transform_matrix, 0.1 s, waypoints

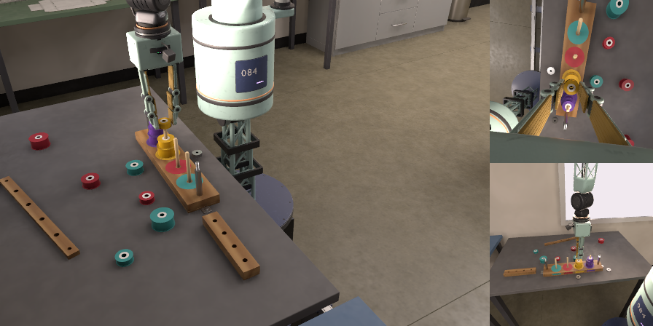R 347 -394 947, 0 0 -100, 2 -100 0, 39. Base. Camera 1492 -730 1574, -74 38 -56, 46 89 -1
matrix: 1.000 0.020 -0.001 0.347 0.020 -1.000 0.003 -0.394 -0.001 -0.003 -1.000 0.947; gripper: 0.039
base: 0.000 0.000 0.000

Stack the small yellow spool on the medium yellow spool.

matrix: 1.000 0.015 -0.001 0.347 0.015 -1.000 0.003 -0.394 -0.001 -0.003 -1.000 0.913; gripper: 0.000
base: 0.000 0.000 -0.001
